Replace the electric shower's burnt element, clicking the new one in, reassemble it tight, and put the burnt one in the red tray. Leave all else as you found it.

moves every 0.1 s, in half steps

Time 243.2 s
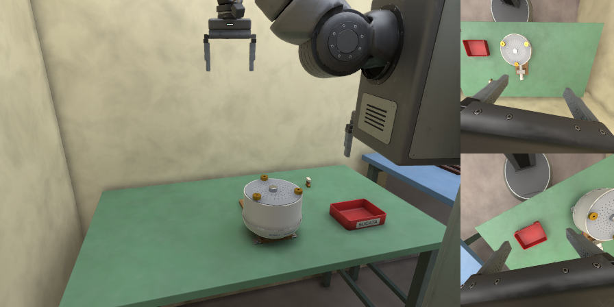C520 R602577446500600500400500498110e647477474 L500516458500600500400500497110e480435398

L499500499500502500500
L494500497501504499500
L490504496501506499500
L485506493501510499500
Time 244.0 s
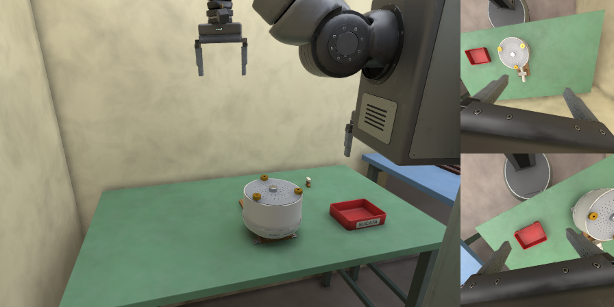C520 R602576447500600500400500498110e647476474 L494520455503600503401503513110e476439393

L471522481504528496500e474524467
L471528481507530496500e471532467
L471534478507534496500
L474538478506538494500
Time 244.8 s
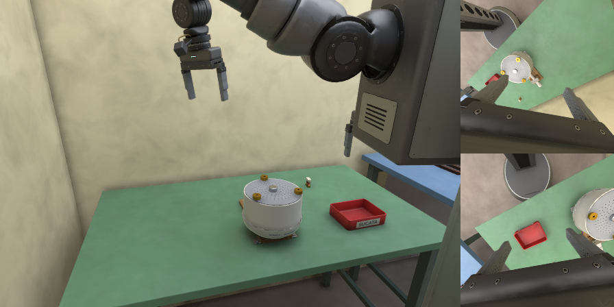C520 R602576446500600500400500498110e647476474 L485536446515599508423506564110e463456381

L499564482513558493500
L507570485514564495500
L517572486516570493500e473574492
L527574491516574493500e472580499
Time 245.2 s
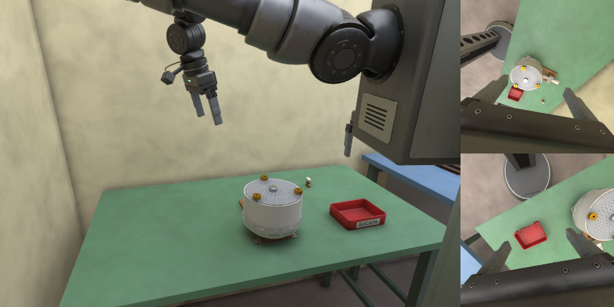C520 R602576446500600500400500498110e647476474 L487550443524597510459501591110e457470377

L534574495519576493500e474584505
L542574498521580493500e479584512
L551572501526584495500e485586522
L559568504527588496500e488582531
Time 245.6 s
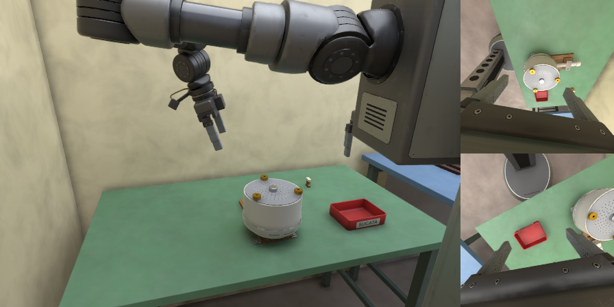C520 R602576446500600500400500498110e647476474 L496565443533594508513487598110e453487380

L566564506527590496500e491578542
L571560507530594496500e497572549
L573554510533596497500
L576552510533598496500
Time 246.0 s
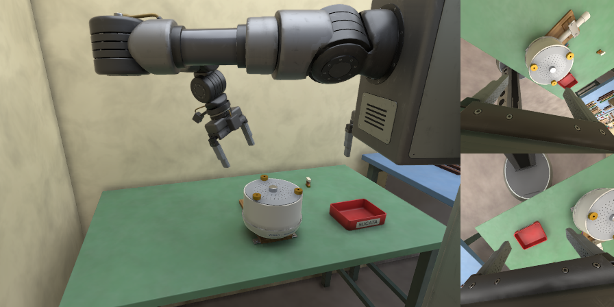C520 R602576446500600500400500498110e647476474 L510577445539592504568468566110e452501389

L575546509534598498500e507554568
L575540509535600499500e513544571
L572532509537602501500e515532574
L569530506537602501500e520530575
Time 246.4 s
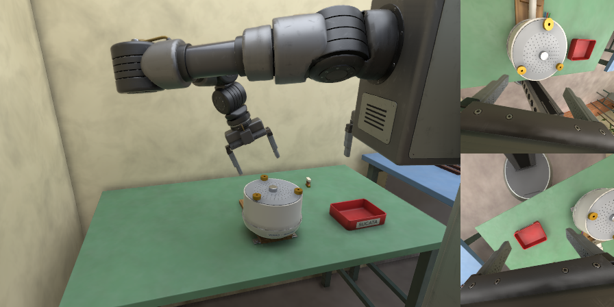C520 R602576446500600500400500498110e647476474 L524584446540591498591460499110e454511403

L561526506535598502500e522520575
L555522505534598504500e526512580
L548518504532598505500e528504578
L542516504531596504500e529496574
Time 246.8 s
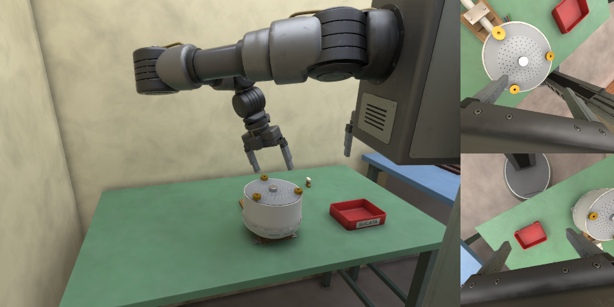C520 R602576446500600500400500498110e647476474 L534589448535593493569470434110e459514419

L534514504530594505500e531492570
L527512505528592506500e532486569
L520508503527588508500e533480563
L513506505525584509500e534478559
